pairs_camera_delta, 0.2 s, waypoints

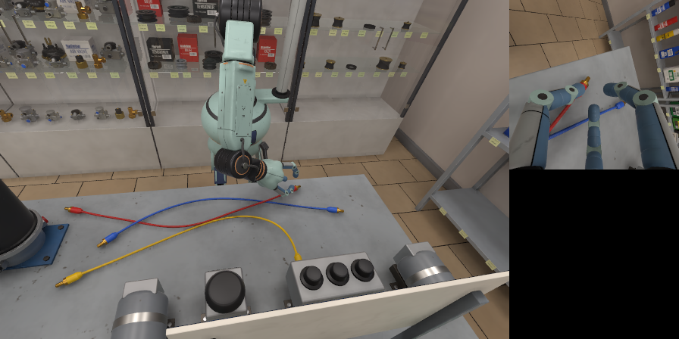R 114 35 801, 67 21 71, 69 19 -70, 30, tips 0 -23 147, 20 12 147, -20 11 146. Base. Camera 1480, 7 -73 -68

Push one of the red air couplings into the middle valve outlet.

position x=+3 y=+9 z=+15 rotation rx=+0.6 ry=-3.6 rz=-2.7 grip=+1 index index_x=+0 index_y=+0 index_z=+0 middle middle_x=+0 middle_y=+1 middle_z=+0 | base forward=+0 left=+0 turn_left=+0.0
